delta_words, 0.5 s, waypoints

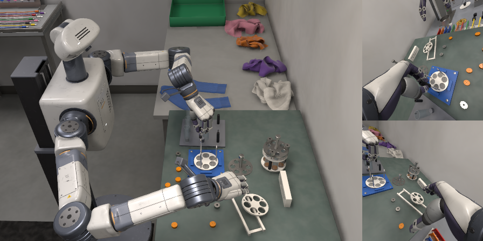R 92 889 702, 2 95 30, 84 -18 51, 96, tips 15 -12 123, 21 106 124, 4 106 125, -13 107 122, -28 104 102. L 37 923 1021, 1 100 0, -74 0 67, 4, tips 15 -35 124, 24 -55 125, 6 -53 126, -10 -41 61, -21 -40 55. Camera 1069, -3 65 76, 100 4 0

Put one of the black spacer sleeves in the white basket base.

R right 0t500500500 L down 12 tipaway 0 close 4t500495499i499502499m500502499r500500500l500500500
